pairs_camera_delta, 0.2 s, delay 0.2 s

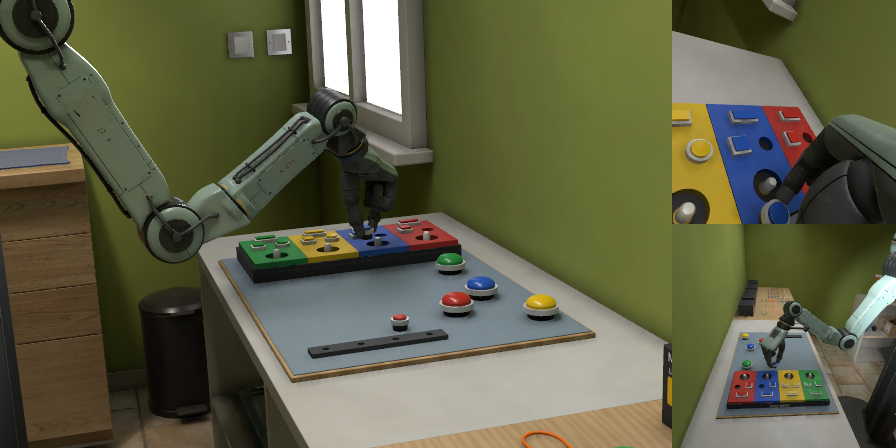R 58 3 1982, 4 97 23, 58 -21 79, 12, tips 20 34 148, 21 76 150, 8 54 76, -13 51 67. Base. Camera 572, -5 -97 -24

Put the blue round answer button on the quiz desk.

position x=+24 y=-19 z=+86 rotation rx=+0.3 ry=-5.0 rz=-1.2 grip=-12 thumb thumb_x=+1 thumb_y=+12 thumb_z=-3 index index_x=+1 index_y=-11 index_z=-3 middle middle_x=+0 middle_y=+0 middle_z=+0 ring ring_x=+0 ring_y=-1 ring_z=+1 | base forward=+0 left=+0 turn_left=+0.0
